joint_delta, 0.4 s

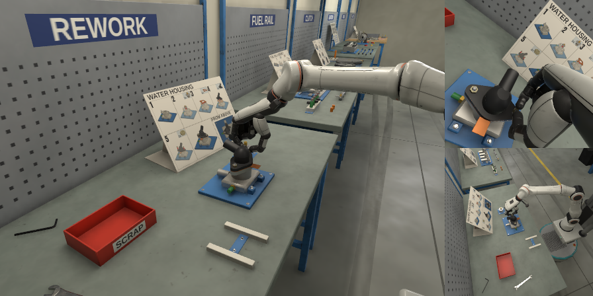R joints 23 14 82 0 58 -42, 685 -199 982, -1 0 -100, 100 -6 -1, 0, tips 24 50 155, 27 77 157, 9 64 90, -14 60 80, -31 59 73. Torso joints 327. Base. Camera 349 588 1396, 44 -79 -43, -88 -48 0

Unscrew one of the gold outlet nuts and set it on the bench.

R532540445580600260501t501507497i501494497m500500500r500500500l501500500 B500500500
